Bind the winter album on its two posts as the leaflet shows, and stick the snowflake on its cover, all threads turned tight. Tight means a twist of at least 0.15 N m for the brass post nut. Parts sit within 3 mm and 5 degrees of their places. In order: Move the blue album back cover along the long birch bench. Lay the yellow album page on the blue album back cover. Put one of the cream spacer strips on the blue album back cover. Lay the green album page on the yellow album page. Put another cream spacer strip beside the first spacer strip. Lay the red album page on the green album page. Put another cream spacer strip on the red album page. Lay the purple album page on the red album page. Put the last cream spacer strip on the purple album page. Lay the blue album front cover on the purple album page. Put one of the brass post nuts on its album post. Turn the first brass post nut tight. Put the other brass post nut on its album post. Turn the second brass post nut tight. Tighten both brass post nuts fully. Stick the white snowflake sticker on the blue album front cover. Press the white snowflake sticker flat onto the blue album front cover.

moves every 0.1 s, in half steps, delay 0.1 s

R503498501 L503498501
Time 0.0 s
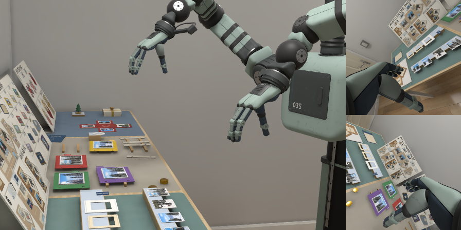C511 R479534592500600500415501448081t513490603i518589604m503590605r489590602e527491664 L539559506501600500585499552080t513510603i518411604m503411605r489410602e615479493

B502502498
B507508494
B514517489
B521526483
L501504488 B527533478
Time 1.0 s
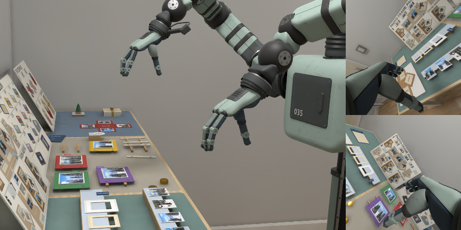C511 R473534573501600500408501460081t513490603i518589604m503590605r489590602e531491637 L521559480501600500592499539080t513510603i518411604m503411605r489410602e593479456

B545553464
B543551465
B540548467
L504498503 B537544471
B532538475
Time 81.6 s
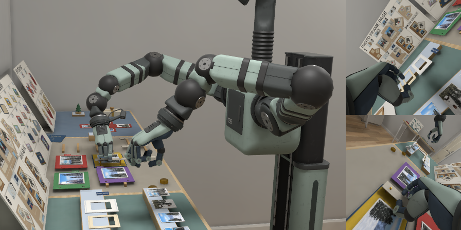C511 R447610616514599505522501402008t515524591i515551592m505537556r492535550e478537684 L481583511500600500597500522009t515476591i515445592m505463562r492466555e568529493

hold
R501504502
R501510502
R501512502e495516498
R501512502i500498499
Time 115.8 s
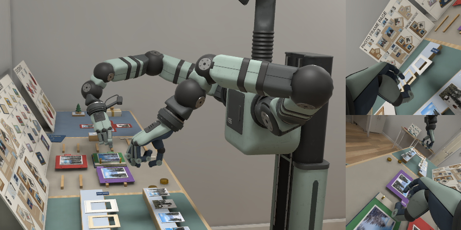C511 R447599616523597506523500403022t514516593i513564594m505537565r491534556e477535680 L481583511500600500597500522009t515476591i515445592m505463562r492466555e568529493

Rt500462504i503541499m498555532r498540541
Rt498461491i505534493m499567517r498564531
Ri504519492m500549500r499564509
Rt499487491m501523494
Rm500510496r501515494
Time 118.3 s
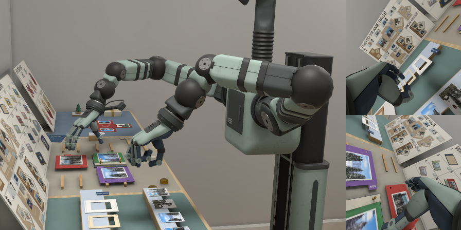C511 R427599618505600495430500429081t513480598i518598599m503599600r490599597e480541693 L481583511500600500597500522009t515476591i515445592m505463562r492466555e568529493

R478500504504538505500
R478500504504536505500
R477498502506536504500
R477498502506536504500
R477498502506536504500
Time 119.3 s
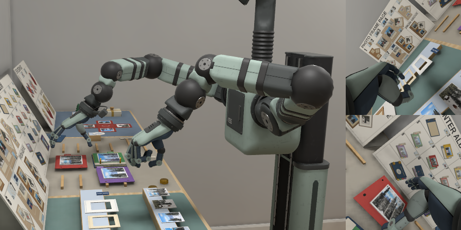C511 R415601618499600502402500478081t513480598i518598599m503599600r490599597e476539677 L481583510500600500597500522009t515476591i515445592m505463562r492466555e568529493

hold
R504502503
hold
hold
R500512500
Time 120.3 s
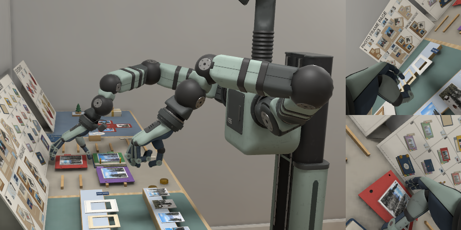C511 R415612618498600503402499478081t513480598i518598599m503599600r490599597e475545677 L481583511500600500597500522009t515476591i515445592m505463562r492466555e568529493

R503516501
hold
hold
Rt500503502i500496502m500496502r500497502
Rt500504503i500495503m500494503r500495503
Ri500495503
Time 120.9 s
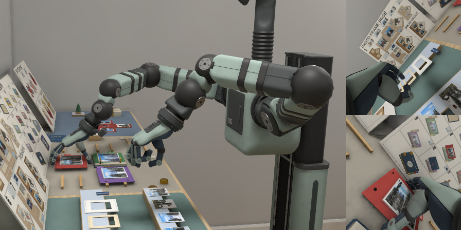C511 R415614618498600502402499478081t513481599i518595600m503597601r490597598e475546677 L481583511500600500597500522009t515476591i515445592m505463562r492466555e568529493

Ri500496503m500494503r500495503
Rt500502500i500498501m500499500r500495503
Rt500508502i500495501m500498500
Rt500515504i500491502m500496500r500497501
Rt500516504i500491502m500495500r500497501
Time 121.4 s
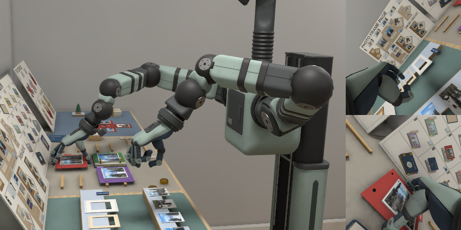C511 R415614618498600502402498478081t513483600i518594602m503594602r490592601e475546677 L481583511500600500597500522009t515476591i515445592m505463562r492466555e568529493

Rt500517505i500488504m500493503
Rt500517504m500494502r500496501
R502502504
R502500504t500518504m500496501
R502498504
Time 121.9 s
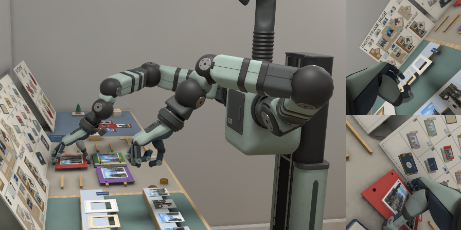C511 R415613618498600502402498478081t513485601i518593602m503592604r490592601e475546677 L481583511500600500597500522009t515476591i515445592m505463562r492466555e568529493

R502494504
R502490504
R502492504t498515503m500493501
R501494502t500509502i500494501m500495501r500497501
Rt501503502i500496501m500497501
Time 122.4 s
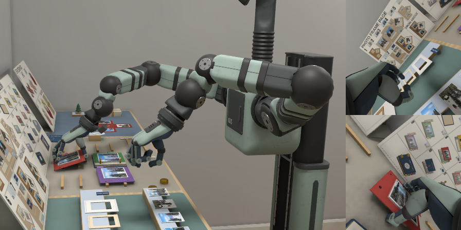C511 R415611618498600502402498478074t512498604i518583606m503587605r490588602e475544677 L481583510500600500597500522009t515476591i515445592m505463562r492466555e568529493

Rt501500501i500499500r500499500
Rt500504501i500495499m500494500
Rt500503501i500496499
Rt500501501i500497499m500498500r500502499
R501502502501498497500t500494499i500507498m500506499r500506498
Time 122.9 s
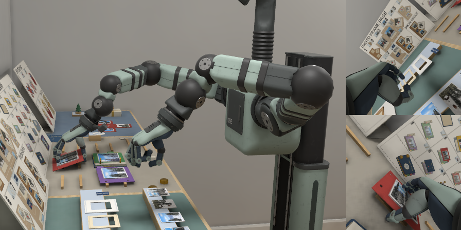C511 R415611618498600502402498478073t512496605i518580605m503582605r490588602e475544677 L481583511500600500597500522009t515476591i515445592m505463562r492466555e568529493

R501498502t498487495i500515495m500514496r500510496
R501490502t500486494i500516494m500514496r500510495
R502480504i500511495m500510496
R504476503
R504482503
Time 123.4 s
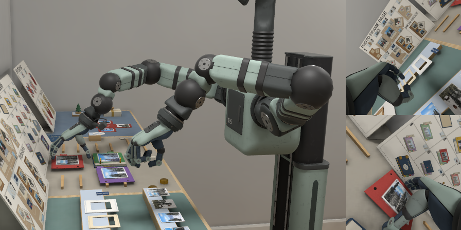C511 R415608618499600503403499477081t512481599i518598599m503598600r490599597e475542677 L481583511500600500597500522009t515476591i515445592m505463562r492466555e568529493

hold
hold
hold
R494506501
R488512499498498501500
R487520500
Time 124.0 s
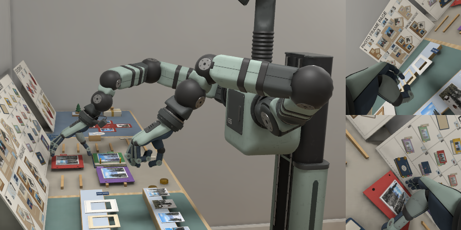C511 R414608618499600503403499477081t512481599i518598599m503598600r490599597e475543677 L481583511500600500597500522009t515476591i515445592m505463562r492466555e568529493

R489524501
R494524501
R500518500
R503510501
Rm500501500
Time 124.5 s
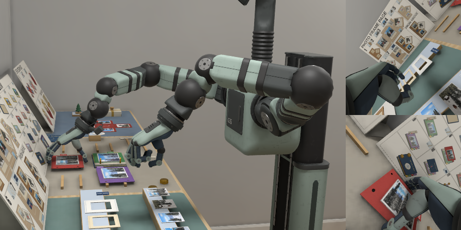C511 R412613617498600502403499477081t512481599i518598599m503598600r490599597e474545676 L481583511500600500597500522009t515476591i515445592m505463562r492466555e568529493

hold
Rt500503501i500499501m500499501r500499501
Rt500505503i500496503m500496503r500495503
Ri500496503m500496503
Ri500494504m500495503r500495503
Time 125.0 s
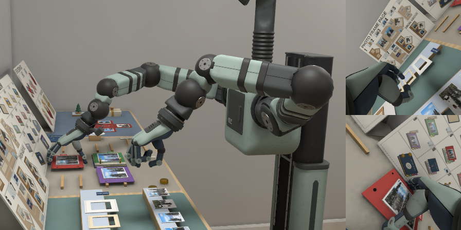C511 R412614617498600502403499477081t512483600i518596601m503595602r490595599e474546676 L481583510500600500597500522009t515476591i515445592m505463562r492466555e568529493

Rt500502500i500497501m500499500r500494503
Rt500509502i500494502m500498500
Rt500516504i500491503m500497500r500498501
Rt500517504m500496500r500498501
Rt500518504i500489503m500494501r500497501
R501498502i500488504m500494502r500496501
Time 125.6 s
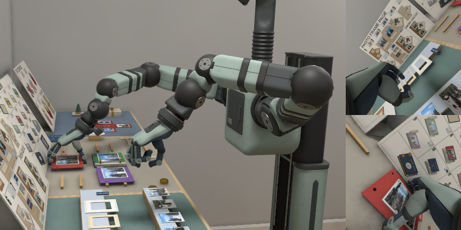C511 R412614617498600502403499477081t513486601i518595601m503594602r490594601e474546676 L481583511500600500597500522009t515476591i515445592m505463562r492466555e568529493

R501494502r500495501
R501490502
R501488502t498516504r501497501
R502486504
R502486504
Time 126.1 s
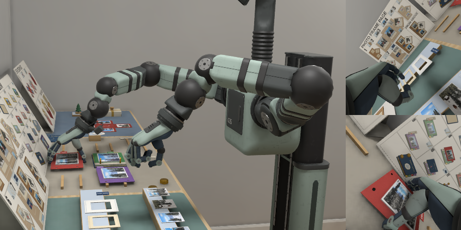C511 R412612617499600502403499477081t513486601i518594602m503593603r490594600e475544676 L481583511500600500597500522009t515476591i515445592m505463562r492466555e568529493

hold
hold
hold
R503486501i499490503r500497501
R505472502
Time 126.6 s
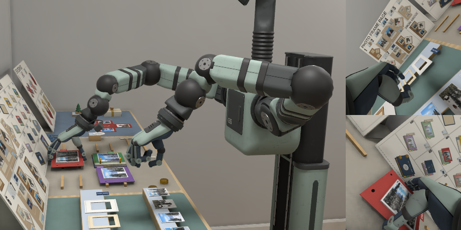C511 R412610618499600502403499477081t512485601i518593602m503593604r490594600e475543676 L481583511500600500597500522009t515476591i515445592m505463562r492466555e568529493

R515462508
R529460519499498498500
R551474533497498499500e512494554
R573492547496500497500
R586502554495500498500
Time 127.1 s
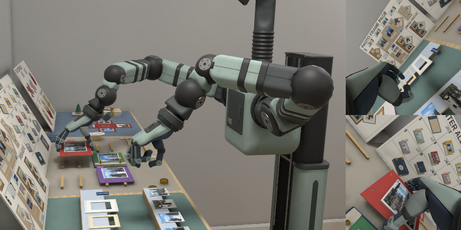C511 R422603624499600501403499476081t512485601i517593602m503593604r490594600e478540687 L481583510500600500597500522009t515476591i515445592m505463562r492466555e568529493

R587502552
R578502547497500499500
R565502540
R550502530498500496500
R534502519e511510523
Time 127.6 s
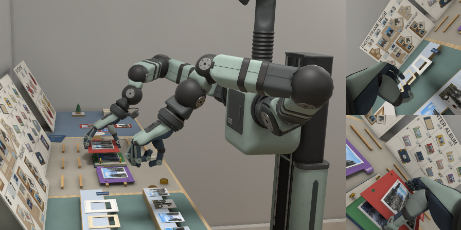C511 R441604635500600498403499476081t512485601i517593602m503593604r490594600e485540702 L481583511500600500597500522009t515476591i515445592m505463562r492466555e568529493

R516500510
R506500504500500500500
hold
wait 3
R500498500t500518504i500491503m501494501r500497501
hold
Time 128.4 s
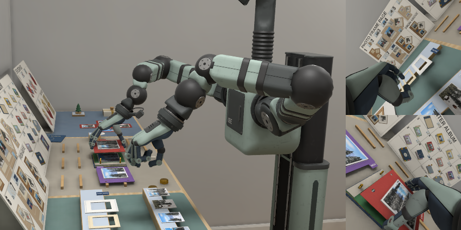C511 R443604636500600498403500476081t512485601i517593602m503593604r490594600e485541704 L481583511500600500597500522009t515476591i515445592m505463562r492466555e568529493

hold
hold
R504500494
R507502486
R508506480498502501500
R510506480e491492480
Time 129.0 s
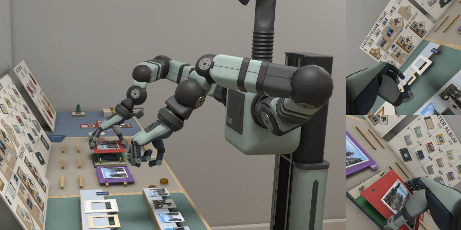C511 R443604634500600497403500476081t513485601i518594602m504593604r490594600e484541701 L481583511500600500597500522009t515476591i515445592m505463562r492466555e568529493

R508508485e492486479
R506508488501500502500e494488483
R505510496
R504508498
R503508501
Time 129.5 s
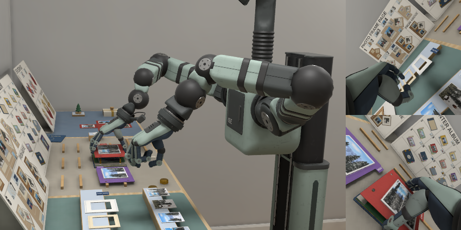C511 R444607630499600497403499477081t513485601i518594602m504593604r490594600e483539698 L481583511500600500597500522009t515476591i515445592m505463562r492466555e568529493

R501510502
R501510502
R501508502
hold
hold
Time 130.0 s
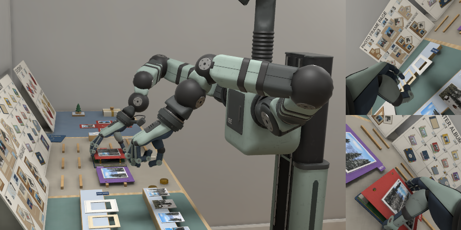C511 R444609630500600497403499477081t513485601i518594602m504593604r490594600e482540698 L481583511500600500597500522009t515476591i515445592m505463562r492466555e568529493

hold
R503490501
R502482504
R502476504i501491503m499493501
R504476503
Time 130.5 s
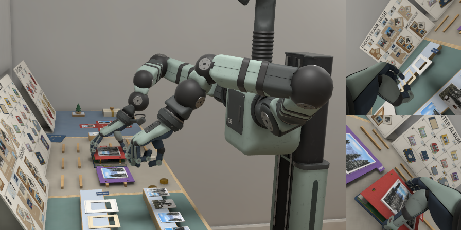C511 R444607630500600497403499477081t513486601i518594602m504593604r490594600e483538698 L481583511500600500597500522009t515476591i515445592m505463562r492466555e568529493

R503484501
hold
hold
R498492514502500499500
R494490525
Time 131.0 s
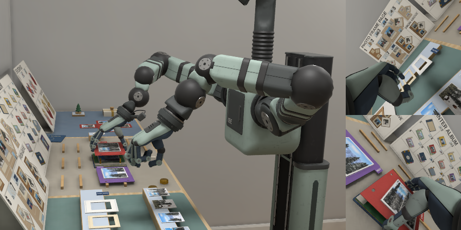C511 R444604631500600498403499477081t513486601i518594602m503593604r490594600e484537699 L481583511500600500597500522009t515476591i515445592m505463562r492466555e568529493

R493498528502500499500
R496510524502500499500
R498510514
hold
R503500501
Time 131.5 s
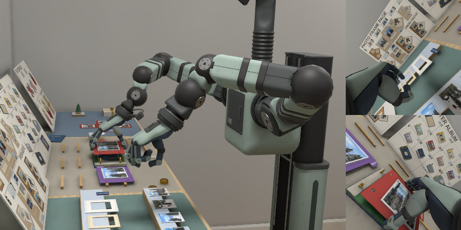C511 R443605636500600499403500477081t513486601i518594602m503593604r490594600e485538702 L481583511500600500597500522009t515476591i515445592m505463562r492466555e568529493

Ri499491503
R502500499
R504500489
R508500479
R510502475
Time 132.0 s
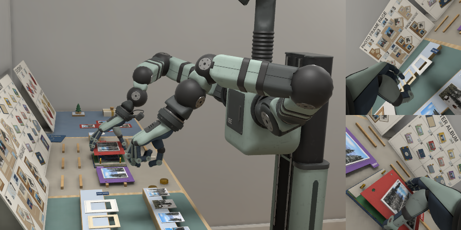C511 R443606634500600499403500477081t513486601i518594602m503593604r490594600e484538700 L481583511500600500597500522009t515476591i515445592m505463562r492466555e568529493

R509504478
R507506486
R503508496
R501510502
R501510502t498517504i500492503m501493502
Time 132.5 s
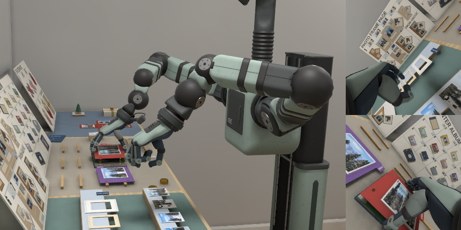C511 R444608630500600499403500477081t513486601i518594602m503593604r490594600e483538697 L481583511500600500597500522009t515476591i515445592m505463562r492466555e568529493

R503508501
R503508501
hold
hold
hold
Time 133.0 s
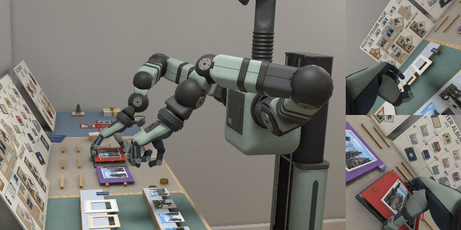C511 R444609630500600499403500477081t512485601i518594602m503593604r490594600e482539697 L481583511500600500597500522009t515476591i515445592m505463562r492466555e568529493

R501504502
R501510502e496516502
R501512502
R501510502t500513503i500494502m500495501r501498500
R503506501501500502500t500504501i500498501m500498500r500499500
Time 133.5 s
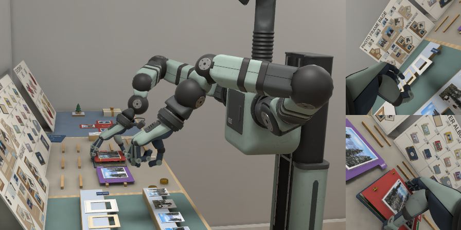C511 R444612630500600499403500477081t512485601i518594602m504593604r490594600e482541697 L481583511500600500597500522009t515476591i515445592m505463562r492466555e568529493

R503502501t500499500i500501500m500500499r499500500
Rm500500499r500501500
Rt499499499i500500499m500501500
Rt500500499m500501500r500501499
Rt500498498i500505496m500503498r500503498
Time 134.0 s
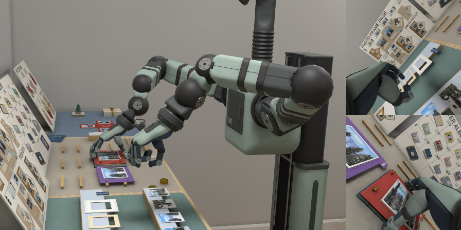C511 R444612630500600499403500477081t512483600i518595602m503595603r490595600e482541697 L481583511500600500597500522009t515476591i515445592m505463562r492466555e568529493

Rt502495496i500507494m500505496r500505497
Rt499495497m500504497
Rt500498499i500502497r500502499
R503496501i500499501
R503486501i500498502
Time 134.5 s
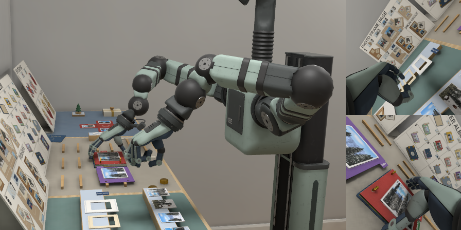C511 R444612630500600499403500477081t512479597i518601597m503600600r490600597e482541697 L481583511500600500597500522009t515476591i515445592m505463562r492466555e568529493

R503472501t500501501
R501456502
R501446502
R503450501e512460497
R502464499e510466497
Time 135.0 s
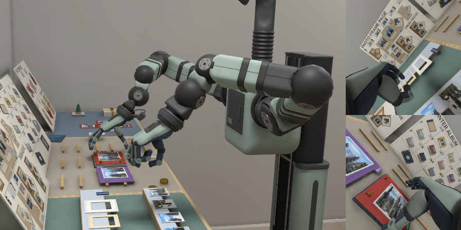C511 R444602631500600499403499477081t512480598i518599599m503600600r490600597e484534697 L481583511500600500597500522009t515476591i515445592m505463562r492466555e568529493

R502480499
hold
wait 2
Ri500499500m500499500
Rt500502501i498497502m500486502r500492502
Rt501505503i497494504m500455493r500464501
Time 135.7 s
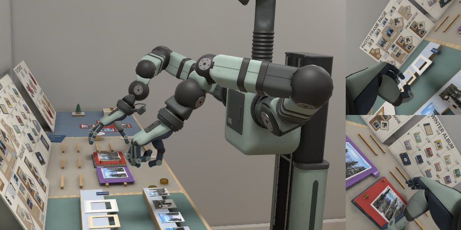C511 R444599630500600499403500477081t512480598i518598599m503599600r490600597e484532697 L481583511500600500597500522009t515476591i515445592m505463562r492466555e568529493

Rt502508504i496492504m501443473r501439480
Rt501508504i497492503m502456463r502447463
Rt500505503m501481474r502471460
Rt499503501r501493476
Rm500499494
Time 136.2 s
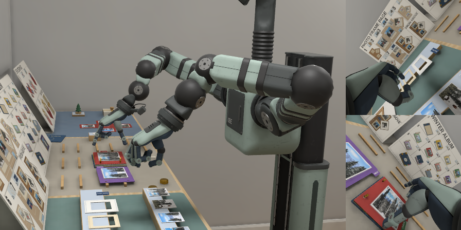C511 R444599630500600499403500477063t513488603i513589603m505538567r491534562e484532697 L481583511500600500597500522009t515476591i515445592m505463562r492466555e568529493

Rr500500497
hold
Rt500503501i500496501r500500499
R504498505500496500500t500506501i500489497
R507498505498490501500t500508500i500486493
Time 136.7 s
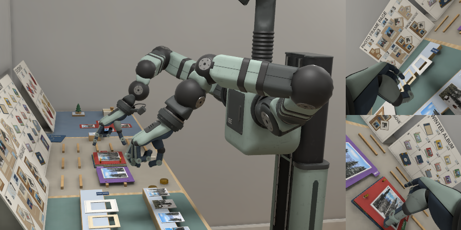C511 R444599630500600499403500476058t513491603i513586604m505537562r491534556e485532697 L481583511500600500597500522009t515476591i515445592m505463562r492466555e568529493

R513498509497482499500t500510495i500487488
R518500514497476499500t500509494i500490490
R523500516497470499500i501491495
R526500517497464499500t499500494i500494499
R526498517499462498500t501498491i500496500
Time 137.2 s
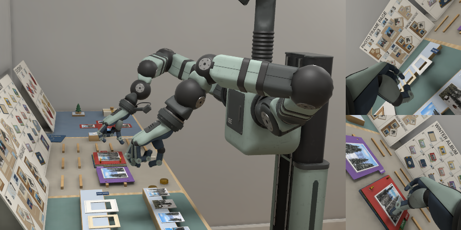C511 R448599633500600498410499457032t513507605i514566592m505537562r491534556e490536708 L481583511500600500597500522009t515476591i515445592m505463562r492466555e568529493

R526498517497462499500t499500490i500496500
R526498517497460499500t500504492
R526500518498460496500t501508495
R526500518498462496500t501510497
R526500517496462497500t500500501i501497499
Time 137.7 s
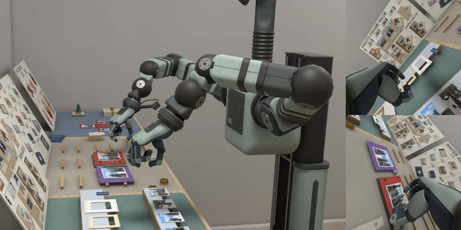C511 R455599637503600497430500428025t513512591i514561592m505537562r491534556e498541719 L481583511500600500597500522009t515476591i515445592m505463562r492466555e568529493

R526498517497462499500t499497500i500500499
R526498517499462498500t500501499i500501500
R527500516500462496500t500502498i500499500
R527500516500460496500t501506498i501495499m500500498r500500498
R526500517499462498500t501502500i500501500m500499500r501500500
